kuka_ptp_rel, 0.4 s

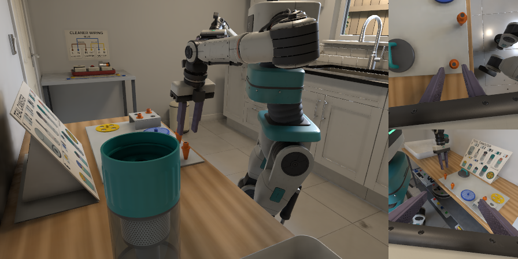R joints -14 58 44 124 -53 91 -43, 314 -262 336, 19 85 -48, 97 -24 -4, 128. L joints 67 81 -79 133 -100 70 -3, 352 269 124, 14 -20 -97, -82 -58 0, 42. Torso joints 388. Camera 261 1101 429, 8 -94 -34, -100 -9 1

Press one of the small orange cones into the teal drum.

R: PTP_REL {A1 0.03, A2 0.06, A3 -0.10, A4 -0.05, A5 -0.01, A6 -0.05, A7 -0.02}
L: PTP_REL {A1 -1.12, A2 -1.04, A3 -0.82, A4 -0.79, A5 -1.05, A6 -0.99, A7 -1.86}
